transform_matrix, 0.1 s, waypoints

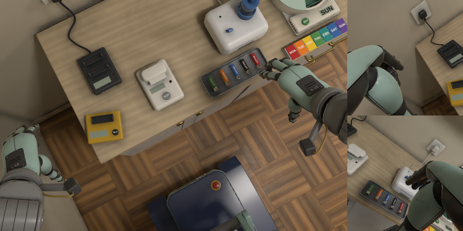R 474 -236 234, 0 0 -100, 100 0 0, 96, tips 15 -12 123, 21 106 124, 4 106 125, -13 107 122. L 598 258 255, 0 0 -100, -100 0 0, 85, tips 15 12 123, 18 -105 124, 4 -70 116, -13 -74 119. Camera 459 36 930, 12 -7 -99, -47 -88 0
right matrix: -0.001 1.000 -0.002 0.474 1.000 0.001 -0.003 -0.236 -0.003 -0.002 -1.000 0.234; gripper: 0.096; thumb: 0.015 -0.012 0.123; index: 0.021 0.106 0.124; middle: 0.004 0.106 0.125; ring: -0.013 0.107 0.122
left matrix: 0.001 -1.000 -0.002 0.598 -1.000 -0.001 0.004 0.258 -0.004 0.002 -1.000 0.255; gripper: 0.085; thumb: 0.015 0.012 0.123; index: 0.018 -0.105 0.124; middle: 0.004 -0.070 0.116; ring: -0.013 -0.074 0.119

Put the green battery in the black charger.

right matrix: 0.000 1.000 0.000 0.475 1.000 0.000 -0.004 -0.236 -0.004 0.000 -1.000 0.234
left matrix: 0.001 -1.000 -0.001 0.599 -1.000 -0.001 0.005 0.258 -0.005 0.001 -1.000 0.255; gripper: 0.071; index: 0.016 -0.106 0.124; middle: 0.005 -0.044 0.083; ring: -0.010 -0.040 0.080
